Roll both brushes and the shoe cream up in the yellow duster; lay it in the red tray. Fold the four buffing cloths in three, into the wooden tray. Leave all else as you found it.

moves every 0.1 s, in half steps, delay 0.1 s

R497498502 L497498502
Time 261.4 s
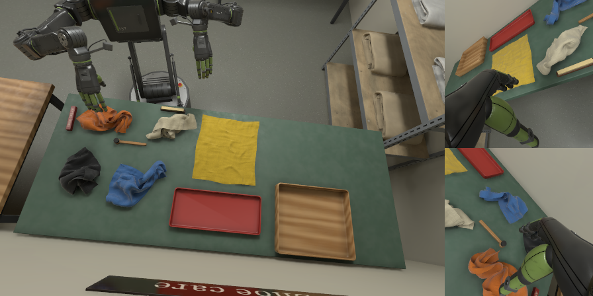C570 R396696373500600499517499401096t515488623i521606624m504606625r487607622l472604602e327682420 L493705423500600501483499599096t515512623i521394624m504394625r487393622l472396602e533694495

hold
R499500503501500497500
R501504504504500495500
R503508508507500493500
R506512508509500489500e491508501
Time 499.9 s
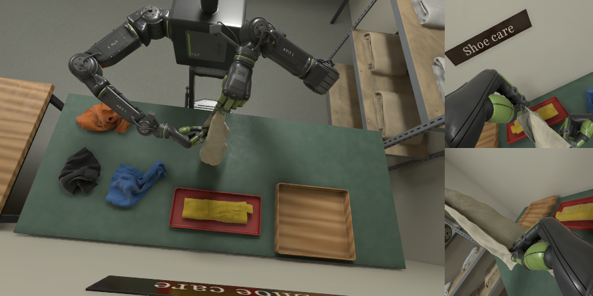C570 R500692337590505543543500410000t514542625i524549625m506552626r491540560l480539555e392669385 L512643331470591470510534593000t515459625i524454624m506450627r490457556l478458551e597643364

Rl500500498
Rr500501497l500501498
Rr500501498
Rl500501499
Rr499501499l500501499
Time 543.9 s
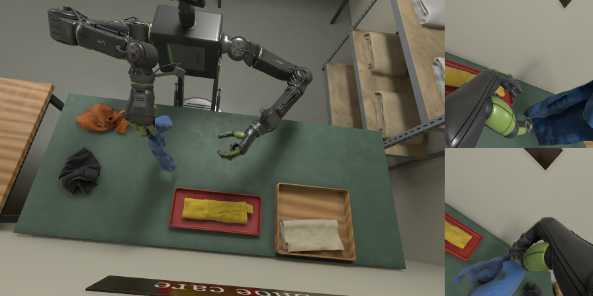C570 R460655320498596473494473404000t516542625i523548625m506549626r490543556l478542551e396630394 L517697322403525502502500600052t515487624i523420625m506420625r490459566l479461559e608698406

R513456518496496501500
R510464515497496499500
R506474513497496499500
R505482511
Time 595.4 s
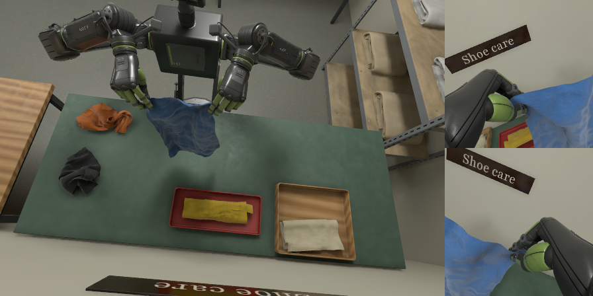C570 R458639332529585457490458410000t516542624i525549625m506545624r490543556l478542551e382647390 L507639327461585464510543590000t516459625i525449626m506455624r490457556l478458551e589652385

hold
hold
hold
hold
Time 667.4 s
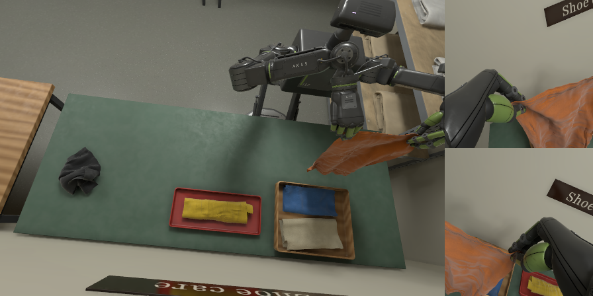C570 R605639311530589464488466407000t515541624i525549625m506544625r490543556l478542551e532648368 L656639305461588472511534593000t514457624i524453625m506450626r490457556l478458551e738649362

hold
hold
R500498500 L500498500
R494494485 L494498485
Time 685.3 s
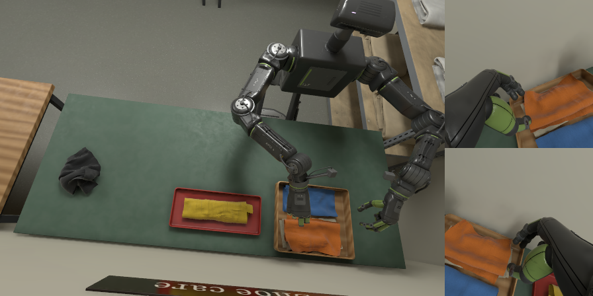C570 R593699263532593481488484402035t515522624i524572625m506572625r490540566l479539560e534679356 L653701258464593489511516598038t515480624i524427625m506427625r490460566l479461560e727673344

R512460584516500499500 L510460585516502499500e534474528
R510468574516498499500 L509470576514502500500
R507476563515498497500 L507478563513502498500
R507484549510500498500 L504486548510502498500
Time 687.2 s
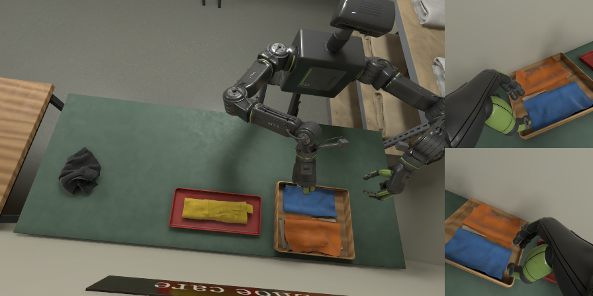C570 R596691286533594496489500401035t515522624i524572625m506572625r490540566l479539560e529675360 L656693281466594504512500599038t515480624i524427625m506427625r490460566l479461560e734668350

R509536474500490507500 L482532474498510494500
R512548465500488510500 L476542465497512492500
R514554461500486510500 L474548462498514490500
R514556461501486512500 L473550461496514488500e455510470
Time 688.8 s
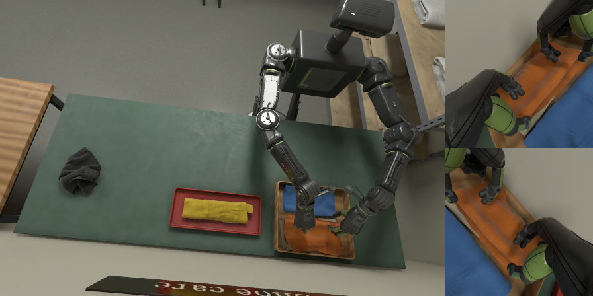C570 R604735253506600502523500403035t515522624i524572625m506572625r490540566l479539560e563690345 L639734249493600504545500589038t515480624i524427625m506427625r490460566l479461560e697685332

R500516500 L497516499
R499506503500500500500
hold
hold
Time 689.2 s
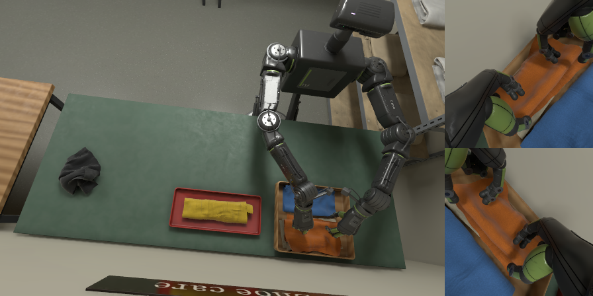C570 R604737252506600502523500403035t515522624i524572625m506572625r490540566l479539560e564691345 L639737249493600503545500589038t515480624i524427625m506427625r490460566l479461560e696686332

hold
R499502498499500503500 L499508506499500498500
R498506494 L498520504498500497500
R501514497 L499524503
R498520501501500502500 L499520503502500499500
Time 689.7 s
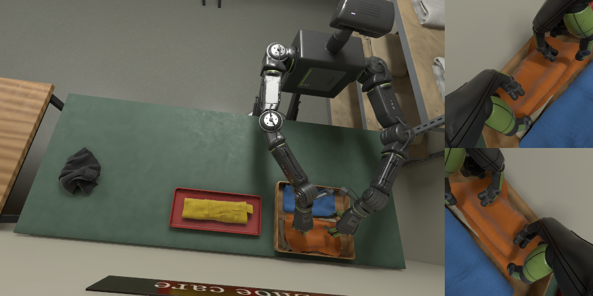C570 R604738251505600502523501403035t515522624i524572625m506572625r490540566l479539560e567691344 L639740249494600503545500589038t515480624i524427625m506427625r490460566l479461560e696688332

R498518504 L499518503
R501512504503500501500 L498514504502500499500
R499510506 L499510503
R500506507 L499506506502500499500
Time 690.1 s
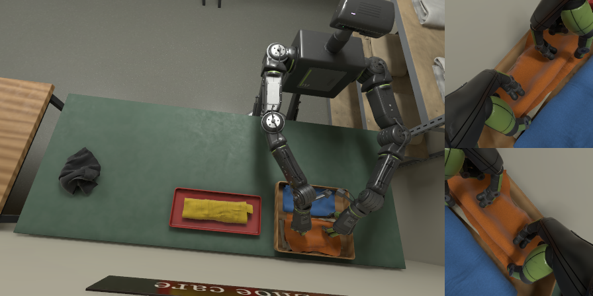C570 R604743251504600504523503403035t515522624i524572625m506572625r490540566l479539560e570693344 L639744249495600504545499589038t515480624i524427625m506427625r490460566l479461560e694690332

R500502510503500501500 L500500510503500498500
R500498514504500502500 L499496513503500498500
R501494516506500501500 L501496516505502497500
R500494517506500501500 L503496518505500497500
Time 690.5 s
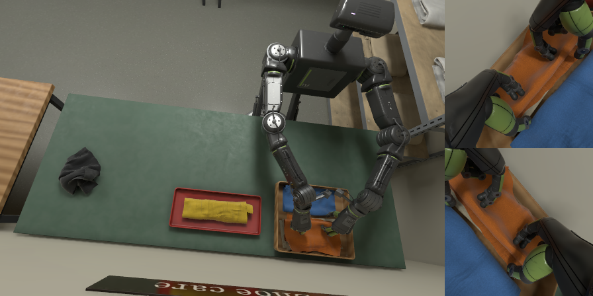C570 R604744252503600506523505403035t515522624i524572625m506572625r490540566l479539560e569693344 L639745250496600506545496589038t515480624i524427625m506427625r490460566l479461560e694689332

R501496519506500501500 L501494516505500497500
R501496519506500501500 L501496516505500497500
R503496518506500501500 L500496517504500499500e498492497
R500496514 L501498516504500499500
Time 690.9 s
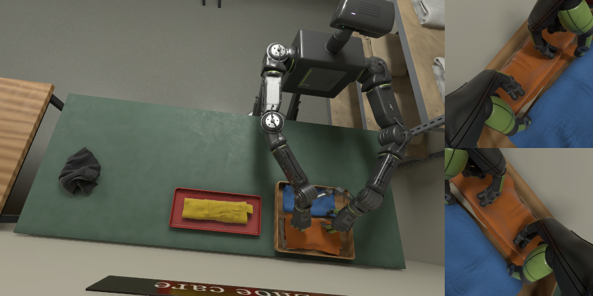C570 R605743256503599510523510403035t515522624i524572625m506572625r490540566l479539560e567692344 L639745253499599510545491589038t515480624i524427625m506427625r490460566l479461560e696688332

R501498512 L502498510502500499500
L500498507
hold
hold
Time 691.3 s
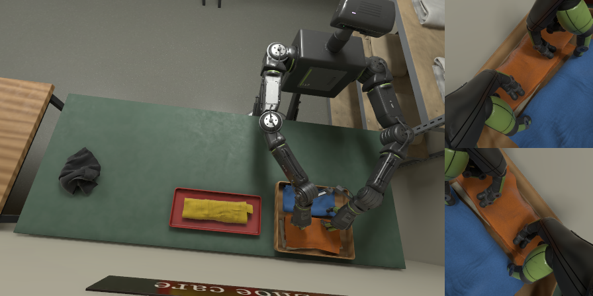C570 R605743257502599511523510403035t515522624i524572625m506572625r490540566l479539560e566692345 L640744255499599512545490589038t515480624i524427625m506427625r490460566l479461560e696687332

hold
R500496507i500499500 L499498506
R500496510t501505499i500497499m500497499r500500499l500500499 L501498509
R498498511t501500500i500499500m500499500r499500500l501500500 L502496510
R501498512t501504500i500498500m500498500r500500499l500500499 L500496510
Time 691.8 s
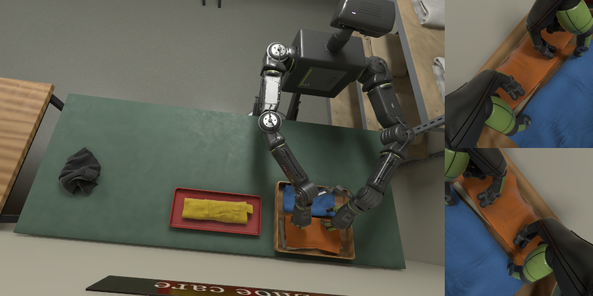C570 R605743258503599511523510403032t515524624i524570625m506571625r490540566l479539559e564693345 L640744256499599512545490589038t515480624i524427625m506427625r490460566l479461560e698687332

R501492509t500507499i500496499m500497499r500501498l500500498 L500492507
R499488506t500499500i500501500m500500501r500500501l500500501 L500488507
R499480503m500501500r500500501l500500501 L501480504
R501474504m500502501 L501472504
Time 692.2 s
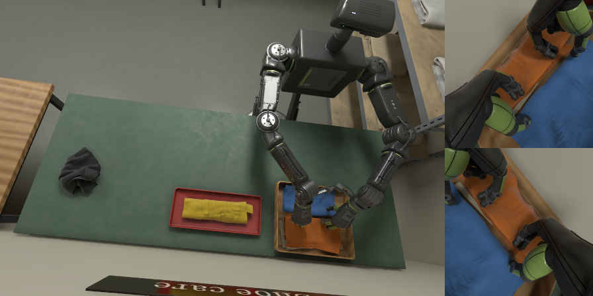C570 R605742259502599511523510403028t515526623i524569625m506570625r490540565l479539559e563692345 L640743257499599512545490589038t515480624i524427625m506427625r490460566l479461560e699686332

R500462507500502500500t500498501 L502460506
R497450509501504497500e490472502 L504450509499498503500
R493438517498506494500 L509438516499494506500
R488432528497510492500 L516430523500490507500
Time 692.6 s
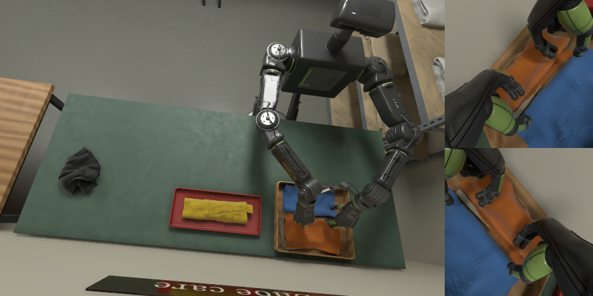C570 R605733260504599511521510403033t515523624i524571625m506571625r490540566l478539560e559687345 L641734258497599511544491589038t515480624i524427625m506427625r490460566l479461560e703682333

R486424536498512490500 L522422531501486512500e545462513
R484422543496516488500 L525420536500484514500
R481420550496518483500 L531416542499482516500
R480420552496520483500 L534416545500480517500
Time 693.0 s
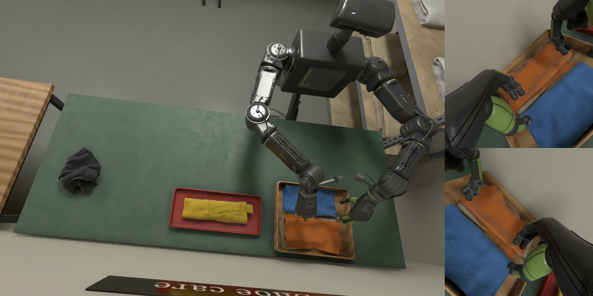C570 R602716268513599507511505401033t515523625i524571625m506571625r490540566l478539560e545681350 L645717264487599510534495594038t515480624i524427625m506427625r490460566l479461560e716674338

R479422554496520483500 L534420545501480519500
R479426554496520483500e448478531 L532426543501482519500
R481438550496518483500e458478527 L530436540501482516500
R484448543497516485500 L525446536502484513500
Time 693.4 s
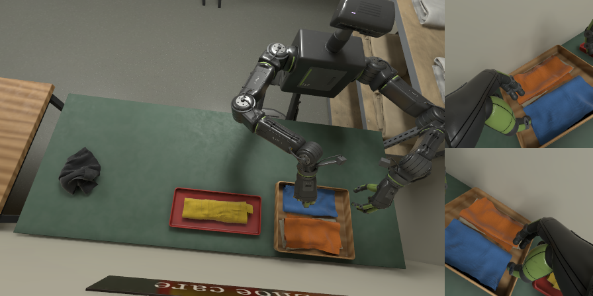C570 R598700279527596500496501400033t515523625i524571625m506571625r490540566l478539560e533677357 L652700273472596506520499598038t515480624i524427625m506427625r490460566l479461560e728670345

R487462531499512488500 L518460526500490510500e523482518
R492474520500508493500 L513474518499494506500e517490515
R496486512 L507488510501496502500e506496505
R498496504 L501496504
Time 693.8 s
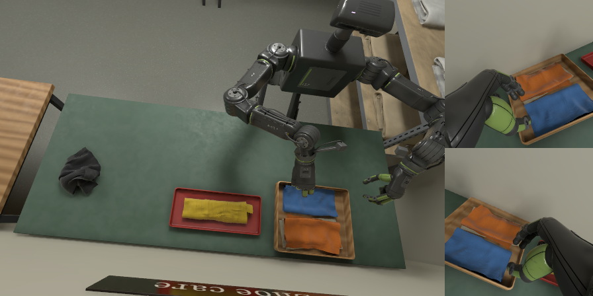C570 R596692285534594496488500401033t515523625i524571625m506571625r490540566l478539560e529675360 L655692278465594504512501599038t515480624i524427625m506427625r490460566l479461560e732667349

L498496501500500500500
hold
hold
B500497500
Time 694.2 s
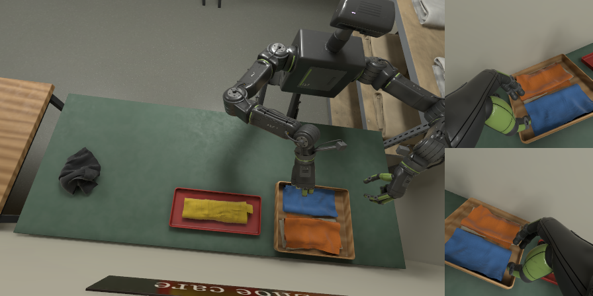C570 R596693285534594496488500401033t515523625i524571625m506571625r490540566l478539560e529675360 L655692278465594504512500599038t515480624i524427625m506427625r490460566l479461560e732667349

B500492500
L497498502 B500486500
B499480500
B499475500
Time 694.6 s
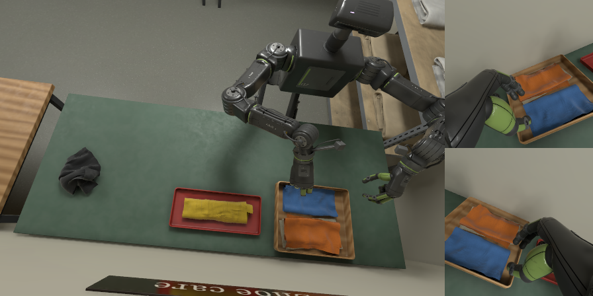C570 R592692286533594496488500401033t515523625i524571625m506571625r490540566l478539560e523675361 L652692279465594504512500599038t515480624i524427625m506427625r490460566l479461560e727667349

B499470500
B499465500
B499460500
B499456499
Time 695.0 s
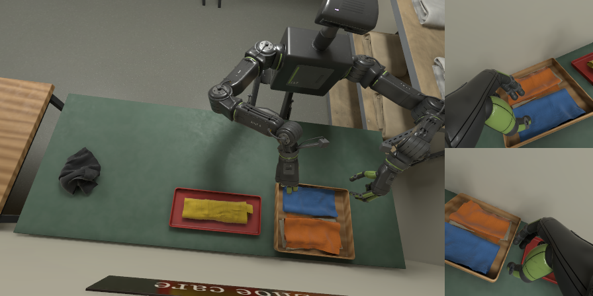C570 R578692288533594496488500401033t515523625i524571625m506571625r490540566l478539560e508675363 L637692281465594504512500599038t515480624i524427625m506427625r490460566l479461560e712667351

B499451499
B498448500
B498445500
B498442500
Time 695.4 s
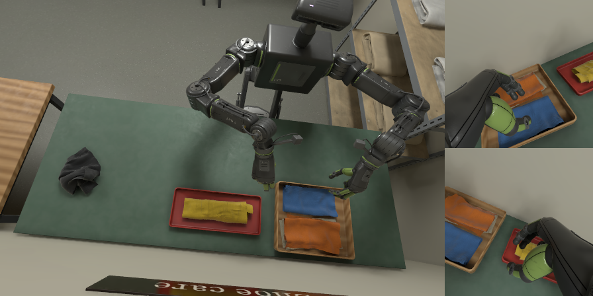C570 R555693291534594496488501401033t515523625i524571625m506571625r490540566l478539560e486675366 L615693284465594504512500599038t515480624i524427625m506427625r490460566l479461560e689667355

B498438500
B498436500
B498434499
B498434500
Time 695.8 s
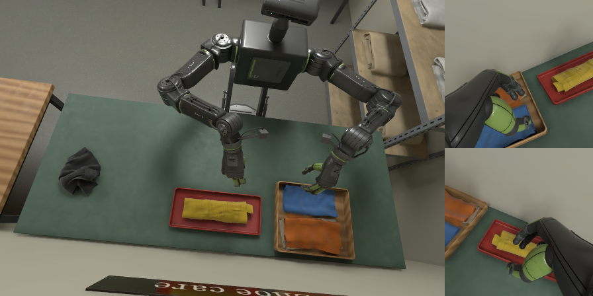C570 R528692295533594496488500401033t515523625i524571625m506571625r490540566l478539560e457675370 L588692288465594504512500599038t515480624i524427625m506427625r490460566l479461560e661667359

B498433500
B499432500
B499432499
B498432500
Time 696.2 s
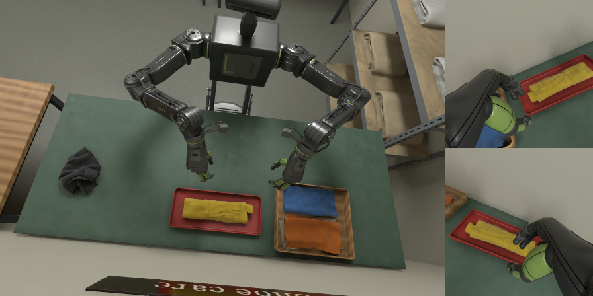C570 R498692299534594496488500401033t515523625i524571625m506571625r490540566l478539560e428675374 L557692292465594504512500599038t515480624i524427625m506427625r490460566l479461560e631667363

B498433500
B498434500
B498437499
B498439500
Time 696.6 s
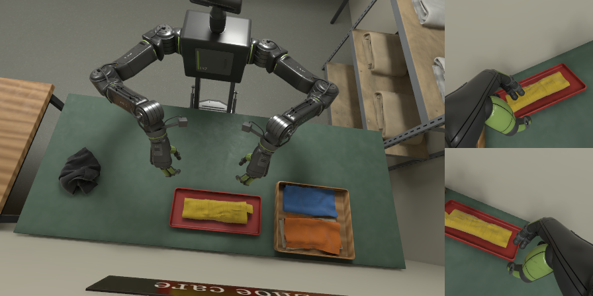C570 R468693303534594496488500401033t515523625i524571625m506571625r490540566l478539560e398675379 L528692296466594504512500599038t515480624i524427625m506427625r490460566l479461560e601667367

B498442500
B498444500
B499448500
B499452500
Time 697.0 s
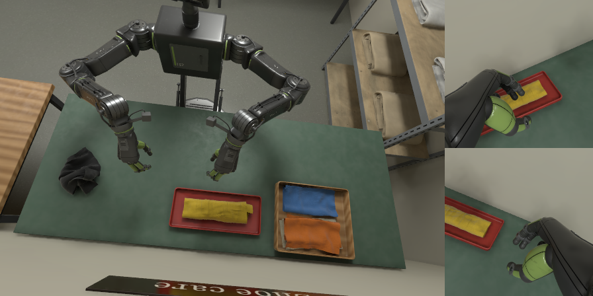C570 R442693307534594496488500401033t515523625i524571625m506571625r490540566l478539560e374675382 L502692300466594504512500599038t515480624i524427625m506427625r490460566l479461560e577667370

B499456499
B499461500
B499465500
B499470500
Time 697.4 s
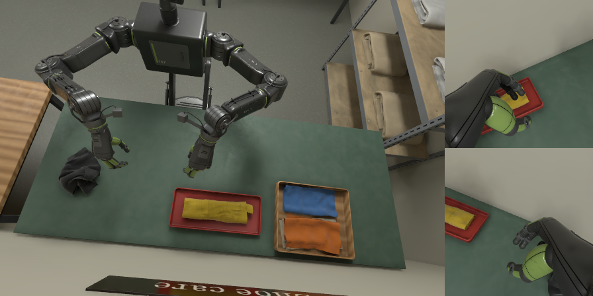C570 R423693310534594496488500401033t515523625i524571625m506571625r490540566l478539560e356675385 L483692303466594504512500599038t515480624i524427625m506427625r490460566l479461560e559667373

B499476500
B499481500
B500487500
B500493500
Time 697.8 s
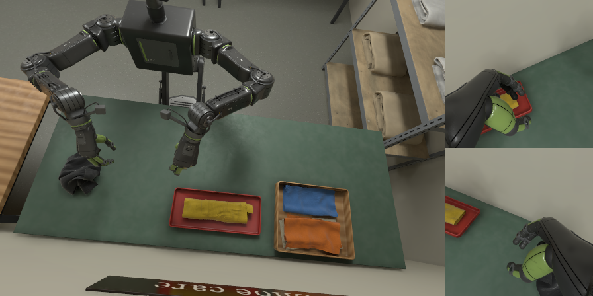C570 R413693311534594496488500401033t515523625i524571625m506571625r490540566l478539560e347675386 L473692304466594504512500599038t515480624i524427625m506427625r490460566l479461560e550667374

hold
hold
hold
hold
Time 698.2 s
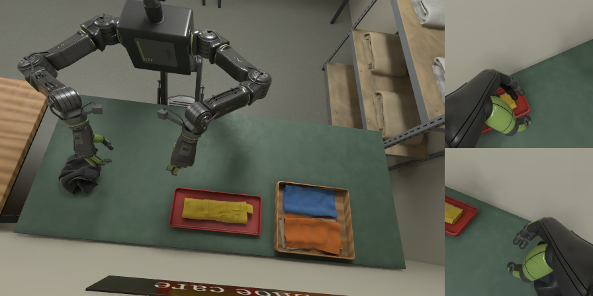C570 R413693311534594496488500401033t515523625i524571625m506571625r490540566l478539560e347675386 L473692304465594504512500599038t515480624i524427625m506427625r490460566l479461560e550667374

hold
R488500508497494502500t500501500i500499500m500499500
R482502513491490504500
R475502517487486506500
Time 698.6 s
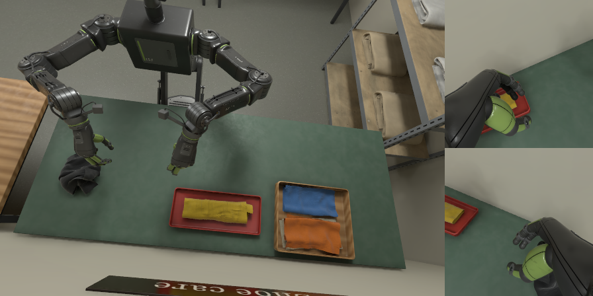C570 R411693312532594495490498400032t515523625i524571625m506571625r490540566l478539560e344676388 L472692304465594504512500599038t515480624i524427625m506427625r490460566l479461560e550667374

R469502519486482507500
R466504521483478507500
R463508523483476507500
R462510522481476508500
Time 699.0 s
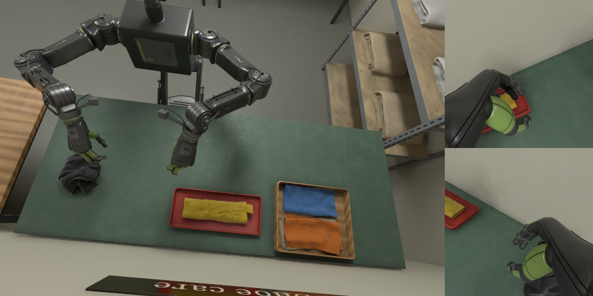C570 R405694316528595488505486401031t515524625i524570625m506570625r490540566l478539560e336680396 L472692304465594504512500599038t515480624i524427625m506427625r490460566l479461560e550667374

R463508521481476508500
R465508519482478510500
R465510519482478510500
R465510519481476508500
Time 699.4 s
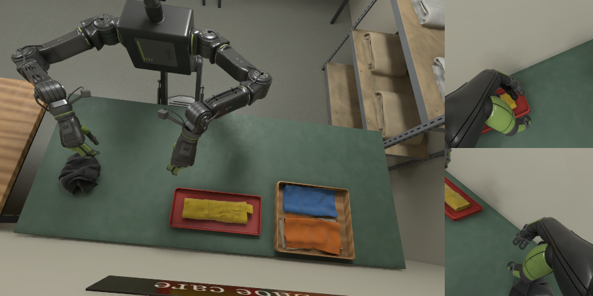C570 R396697319524595479524473407031t515524625i524570625m506570625r490540566l478539560e328684405 L472692304465594504512500599038t515480624i524427625m506427625r490460566l479461560e550667374

R466510518481476508500
R465512517481476508500
R467514516481476508500
R467514513482476510500
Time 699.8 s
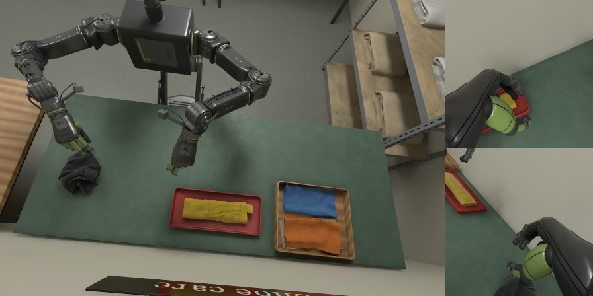C570 R388699323522593470542463417031t515524625i524570625m506570625r490540566l478539560e323688415 L472692304465594504512500599038t515480624i524427625m506427625r490460566l479461560e550667374

R469512512482476510500
R468514510481476508500
R466514511480476509500
R464516511481476511500e491506528
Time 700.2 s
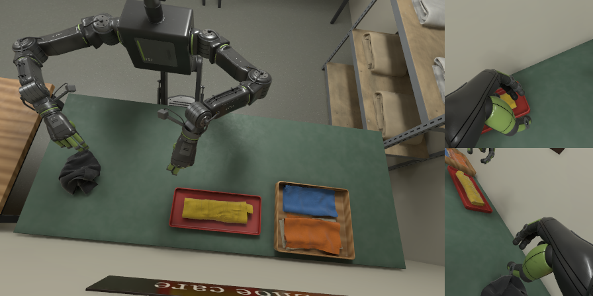C570 R381703324522589461559455432031t515524625i524570625m506570625r490540566l478539560e320691423 L472692304465594504512500599038t515480624i524427625m506427625r490460566l479461560e550667374

R462516512482476510500
R464516511481476508500
R466518511480476509500
R468520510481476511500
